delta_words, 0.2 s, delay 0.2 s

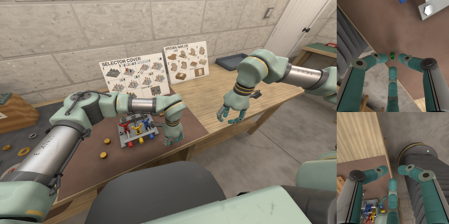R 260 388 330, 0 100 0, -27 0 -96, 24, tips 0 -20 147, 17 10 147, -17 10 147. L 16 515 292, 0 100 0, -42 0 91, 24, tips 0 20 147, 17 -10 147, -17 -10 147. Base. Head -12 46. Camera 1379, 0 72 69, 100 0 0

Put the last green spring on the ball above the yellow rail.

R right 0 open 1t500500500i500500500m500500500 L down 19 open 1t500500500i500500500m500500500 B500500500
